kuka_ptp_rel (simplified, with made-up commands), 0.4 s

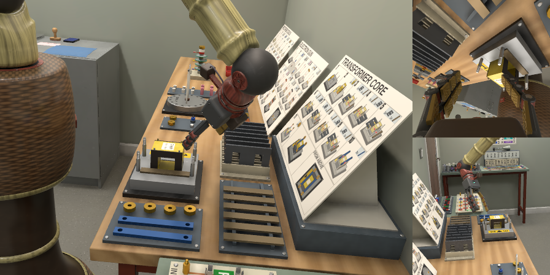R joints 54 50 18 65 23 84 0, 457 -402 135, -1 68 -73, -90 -32 -29, 87. Torso joints 303. Base. Camera 113 -1156 498, 39 83 -41, 92 -39 9

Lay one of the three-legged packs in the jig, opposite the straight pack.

PTP_REL {A1 1.07, A2 21.53, A3 -8.52, A4 -18.44, A5 17.31, A6 16.81, A7 22.36}
GRIP(131.3)
